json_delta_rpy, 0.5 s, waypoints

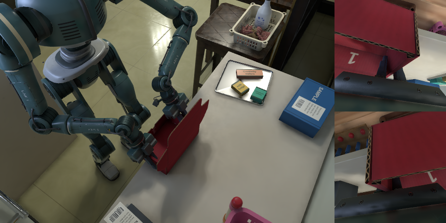R 503 -104 746, 59 6 -81, -10 99 0, 9. L 481 117 761, 60 5 -80, -13 99 -3, 16. Base. Camera 866 -389 1734, -41 41 -81, 75 66 -4

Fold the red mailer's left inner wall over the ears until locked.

{"right": {"position": {"x": -1.5, "y": -1.2, "z": -5.7}, "rotation": {"roll": 0.0, "pitch": 0.2, "yaw": 0.8}, "grip": 0.05}, "left": {"position": {"x": 2.1, "y": 4.4, "z": -2.8}, "rotation": {"roll": 1.6, "pitch": 0.6, "yaw": 0.8}, "grip": 0.08}, "base": {"forward": 0.1, "left": -0.1, "turn_left": 0.0}}
